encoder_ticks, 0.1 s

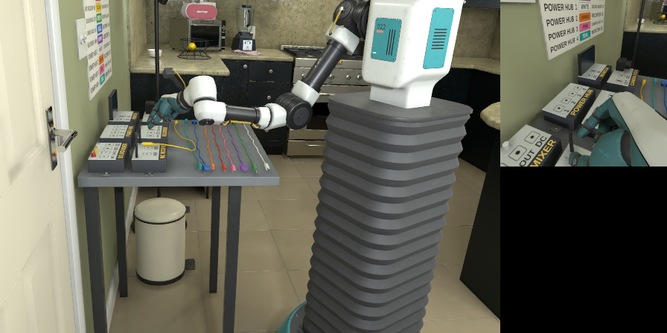R joints 25 9 75 -47 -78 118, 559 -450 973, 57 -32 -76, -31 -94 16, 10, tips 15 29 125, 15 64 126, 6 44 74, -10 40 66, -21 39 59. Torso joints 415. Base. Camera 1088 828 1338, -55 -76 -34, -82 56 6
2334,2152,2901,1513,1160,3391,10,15,29,125,15,64,126,6,44,74,-10,40,66,-21,39,59,415,0,0,2048

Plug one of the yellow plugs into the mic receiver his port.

2322,2149,2869,1521,1182,3515,10,15,29,125,15,64,126,6,44,74,-10,40,66,-22,39,58,415,0,0,2048
